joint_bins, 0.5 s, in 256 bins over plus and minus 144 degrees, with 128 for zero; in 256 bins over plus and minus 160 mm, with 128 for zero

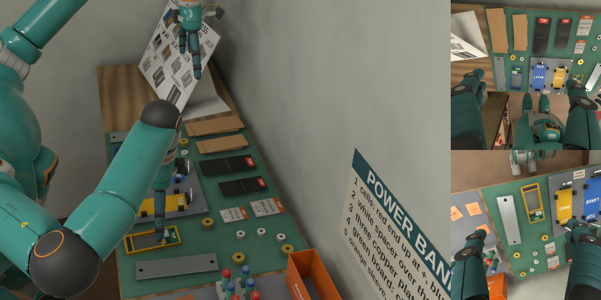R joints 97 89 -49 122 -65 92 160, 400 -229 985, -4 19 -98, 15 97 18, 126, tips 0 -75 146, 12 74 147, -12 74 147. L joints 150 56 -101 74 -54 98 -44, 541 138 1125, 0 0 -100, 0 -100 0, 126, tips 0 75 145, 12 -74 147, -12 -74 147. Torso joints 396. Base. Camera 331 -1036 1690, 20 79 -58, 97 -24 1

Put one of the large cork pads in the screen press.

140 119 114 130 123 127 133 255 128 128 128 128 128 128 128 128 128 128 128 128 128 128 128 128 255 128 128 128 128 128 128 128 128 128 128 128 128 128
